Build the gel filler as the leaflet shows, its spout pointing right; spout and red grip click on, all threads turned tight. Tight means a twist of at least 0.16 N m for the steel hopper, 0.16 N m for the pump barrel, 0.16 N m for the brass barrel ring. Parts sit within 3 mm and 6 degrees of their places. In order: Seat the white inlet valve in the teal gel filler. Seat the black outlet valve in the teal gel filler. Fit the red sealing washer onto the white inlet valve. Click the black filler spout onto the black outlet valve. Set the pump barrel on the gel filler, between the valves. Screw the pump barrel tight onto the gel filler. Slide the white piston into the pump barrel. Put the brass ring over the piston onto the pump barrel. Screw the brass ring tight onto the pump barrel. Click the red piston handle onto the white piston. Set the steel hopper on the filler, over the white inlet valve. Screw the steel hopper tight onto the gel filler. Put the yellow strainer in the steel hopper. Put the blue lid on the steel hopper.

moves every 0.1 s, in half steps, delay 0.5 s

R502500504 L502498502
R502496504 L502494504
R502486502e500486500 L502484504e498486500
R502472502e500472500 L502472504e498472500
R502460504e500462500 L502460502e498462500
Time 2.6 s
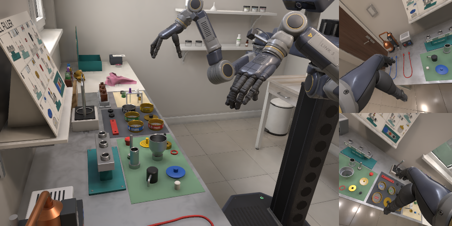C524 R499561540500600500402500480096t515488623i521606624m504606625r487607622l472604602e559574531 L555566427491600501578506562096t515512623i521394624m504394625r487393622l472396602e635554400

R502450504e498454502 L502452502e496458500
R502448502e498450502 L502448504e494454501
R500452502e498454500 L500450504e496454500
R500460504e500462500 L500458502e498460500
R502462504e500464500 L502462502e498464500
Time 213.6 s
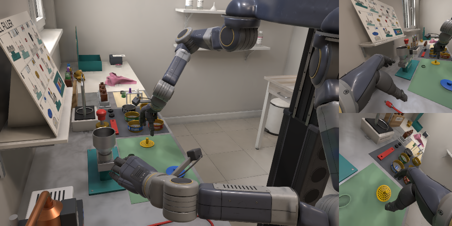C524 R481635511500600500454500589084t515497624i524596626m507597626r490540566l478539560e522545548 L484612395494574567582542461096t515512623i521394624m504394625r487393622l472396602e584589338

R502544498t500512500i500489500m500488500e515550490
R504538500502500502500t500510500i500489500m500489500e511540491
R504526500t500513499i500494500m500494499r500500499l500501499
R502512500t500501500m500497500r500500501l501500500
Rt500503499i500496499m500496499r500501500
R502500500t502522495i499485498m500486497r500501498l501500499
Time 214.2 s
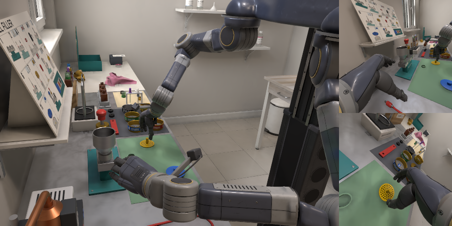C524 R481643510500600499455501589060t515510624i524585626m506585626r490540566l478539560e523550546 L484612395494574567582542461096t515512623i521394624m504394625r487393622l472396602e584589338

Rt500500501i500498500m500499500r500501500l500501500
Rr500500501l500500501
Rt499487502l500500501
hold
Rt500506500i500495500m500495500
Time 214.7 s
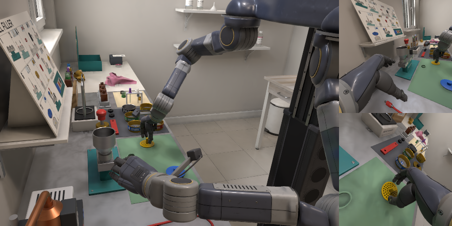C524 R481648510500600500455499589040t515520624i524575625m506575625r490540566l479539560e524556545 L484612395494574567582542461096t515512623i521394624m504394625r487393622l472396602e584588338

Rt500506500i500495500m500495500
Ri500495500m500495500
Rt500505500i500495500m500495500
Ri500495500m500495500
Rt500504500i500495500m500495500
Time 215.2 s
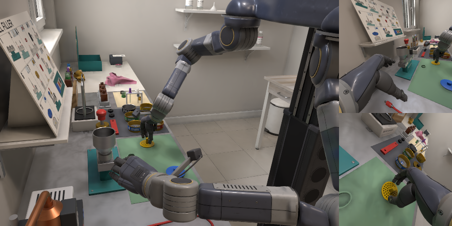C524 R481648510500600500455499589041t515519624i524574625m506575625r490541566l479539560e524556545 L484612395494574567582542461096t515512623i521394624m504394625r487393622l472396602e584588338

Rt500504500i500495500m500495500
Rt500504500i500495500m500495500
Rt500504500i500495500m500495500
Rt500505500i500495500m500495500
Rt500505500i500494500m500495500
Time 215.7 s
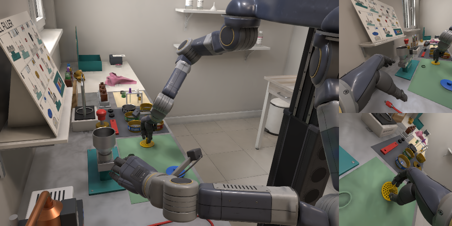C524 R481648510500600500455499589023t515528624i524566625m506566625r490541566l479539560e524556545 L484612395494574567582542461096t515512623i521394624m504394625r487393622l472396602e584588338

Rt500505500i500494500m500495500
Rt500501500i500494500m500495500
Rt500504499i499497499m500498499
Rt501511496i499496497m500496497r500500498l500500498
Rt502518493i498494496m500494496r500500497
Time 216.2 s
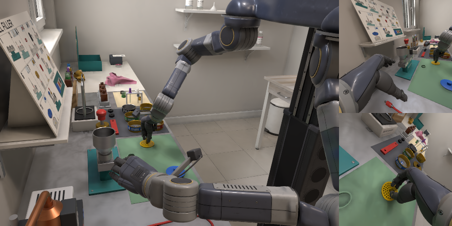C524 R481648510500600500455499589010t515534625i524558626m506559625r490541566l479539560e524556545 L484612395494574567582542461096t515512623i521394624m504394625r487393622l472396602e584588338

R502490500t502518493i498493497m499493496l501500497
R502476500i498491497m499492496r500500497
R500460496500498500500t501515495r500500497l501501497
R497442490500496500500
R494426483500490500500r500500497l500500498e491458511
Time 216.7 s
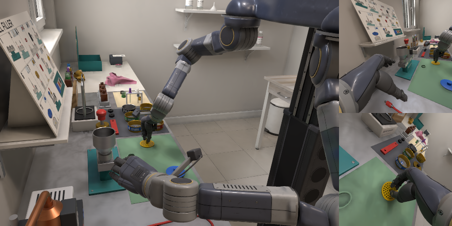C524 R481648510500600500455500589005t515536624i524555625m506556625r490541565l479539559e524556545 L484612395494574567582542461096t515512623i521394624m504394625r488393622l472396602e584588338

R491414473500482500500m500493497l500500498e483448506
R488410461500476500500e480448502
R485412453500474500500r500501497l500501498e475452495
R480418448500474500500e471458489
R477422442500472500500e466458484
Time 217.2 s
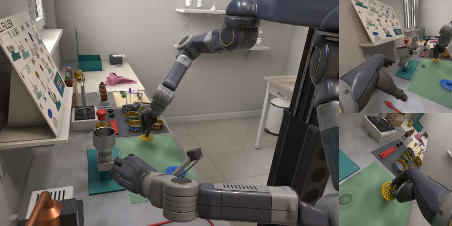C524 R481637509500600500453500588003t516537624i524555626m506556625r490541561l479540555e525552547 L484612395494574567582542461096t515512623i521394624m504394625r488393622l472396602e584588338

R477424436500472500500r500501499l500501499e461462476
R476426434500474500500t500512496i498492497m500494497l500501499e461468472
R474430432500474500500t500511496m500495497r499501499e460468470
R472434429500474500500t500510497i498493497m500495498r499501499e460468464 Le498498498
R471438425498474500500e459470460
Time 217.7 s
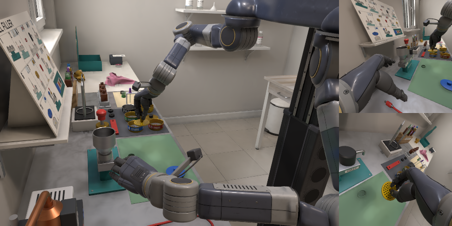C524 R476613497500600500433500575003t516537624i524555626m506556625r490541557l479541552e519539547 L484612395494574567582542461096t515512623i521394624m504394625r487393622l472396602e584589338

R471442423498474500500
R469446421500474500500
R469452419500474500500
R466460415500472500500e461484442
R466470411500472500500e463484440
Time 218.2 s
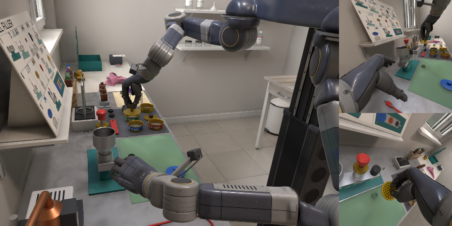C524 R468594478500600501417500555004t515537624i524555625m506556625r490542556l478542551e508529539 L484612395494574567582542461096t515512623i521394624m504394625r488393622l472396602e584588338

R468488413498474502500e467494441
R471510423498478502500t501512496
R475530440500482500500t502514495i498493498m500494497
R484548462500488500500t502516494i498492497m500493496
R494550479498492502500i498491497
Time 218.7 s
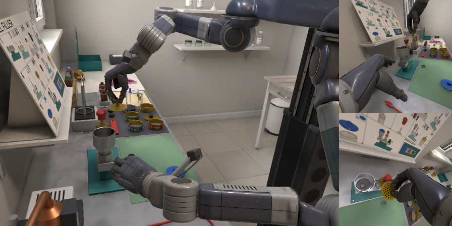C524 R458581455501600501405500532004t515537624i524555625m506556625r490543556l478542551e497523525 L484612395494574567582542461096t515512623i521394624m504394625r487393622l472396602e584588338

R499538492m499492496e495520493
R502522500e498510496
Re500504498
R502502502
hold
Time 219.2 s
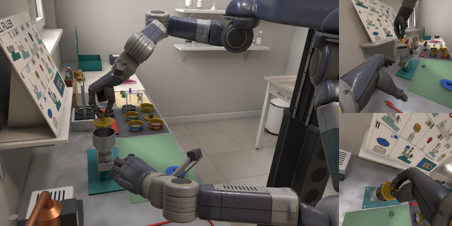C524 R451588438500600501401500515003t515537624i524555625m507556625r490543556l478542551e490526512 L484612395494574567582542461096t515512623i521394624m504394625r487393622l472396602e584589338

hold
hold
hold
R504498502
hold
R502498502
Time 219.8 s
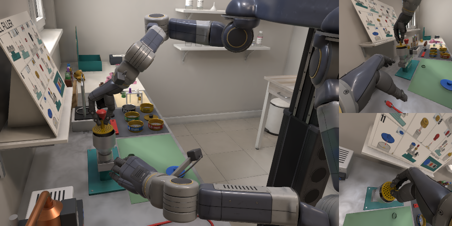C524 R451593437500600500401499514003t515537624i525555625m506556625r490543556l478542551e489529511 L484612395494574567582542461096t515512623i521394624m504394625r487393622l472396602e584588338

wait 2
R504506502
R504514502
R504516502i497490496
R502514502
R502520500
R502528500
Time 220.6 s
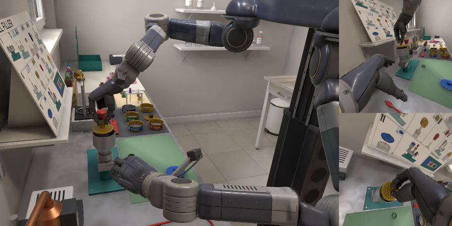C524 R451593437500600500401500514003t515537624i525555625m506556625r490543556l478542551e489529511 L484612395494574567582542461096t515512623i521394624m504394625r488393622l472396602e584588338

R502532502e500516496
R502532502e500514498
R502526500e500514496
R502518500e500512498
R502510502e500506498
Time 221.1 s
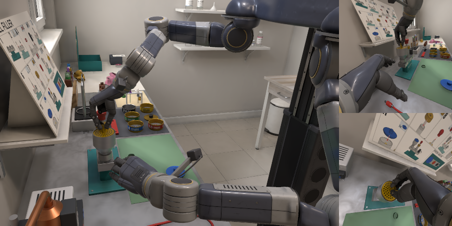C524 R452597437500600500401500514003t515537624i524555625m506556625r490543556l478542551e489532511 L484612395494574567582542461096t515512623i521394624m504394625r487393622l472396602e584588338

Re500502500
hold
hold
Rt502512496i498493497m500495498
Rt501504499i499498499m500498499
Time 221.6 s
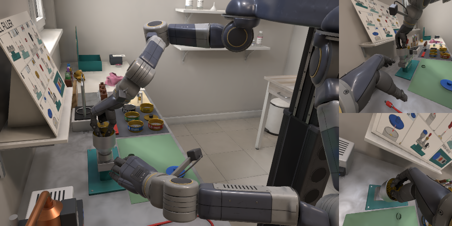C524 R452605437499600500401499514003t515537624i524555625m506555625r490543556l478542551e489536510 L484612395494574567582543461096t515512623i521394624m504394625r487393622l472396602e584588338

Rt500499500i500501500m500501500
Rt500498500i500502500m500503500
Rt499498500i500503500m500505500
R500502502t500498500i500504500
Rm500506501
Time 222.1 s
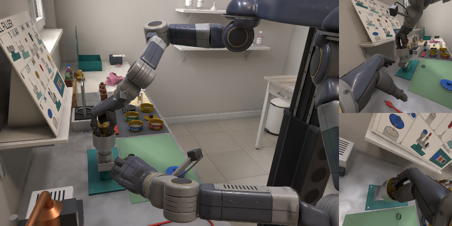C524 R452605437499600500401499514003t515537624i524555625m506555625r490543556l478542551e489536510 L484612395494574567582543461096t515512623i521394624m504394625r487393622l472396602e584588338

Rm500507502
Rm500508503
R498502502500500498500m500509503
Rt500500499m500509503
Rm500510503e507536507
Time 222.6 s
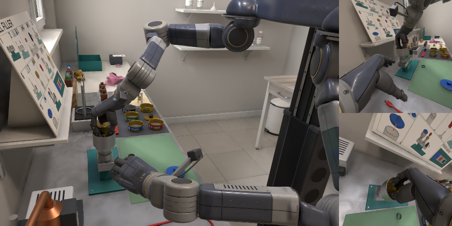C524 R452605437499600500401499514008t515533624i524558625m506555623r490543556l478542551e489536510 L485612395494574567582543461096t515512623i521394624m504394625r487393622l472396602e584588338

Rm500511503e515570512
Re521582510
Rt500498501m501511503e525582503
Rm501512504e528582497
Rm501513504e531580492
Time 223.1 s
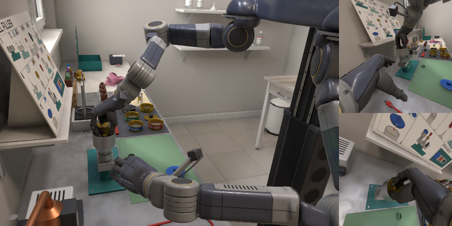C524 R452605437499600500401499514010t515533624i524560625m506556623r490543556l478542551e489536510 L485612395494574567582543461096t515512623i521394624m504394625r487393622l472396602e584588338

R496502502t499498501e533576486
Rm501513504e534572482
Rt499497501m501513504e536568476
Rm501514504e537564472
Re539558469
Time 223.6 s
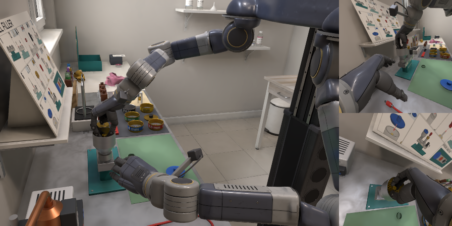C524 R453605437500600500401500514009t516534623i524560625m506557624r490543556l478542551e495556511 L485612395494574567582543461096t515512623i521394624m504394625r488393622l472396602e584588338

Rt499497500m501514503e538554465
Re538550463
Rt499496500m501515503e538544461
Re538538460
Re536534460
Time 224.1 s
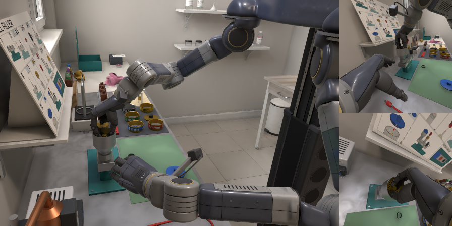C524 R453605437500600500401500514010t515534624i524560626m506558625r490543556l478542551e504575505 L485612395494574567582543461096t515512623i521394624m504394625r487393622l472396602e584588338

Rt499495501m501516504e534530460
Re531526458
Rm501517504e531522458
Rt499494502e530518460
Re528514463
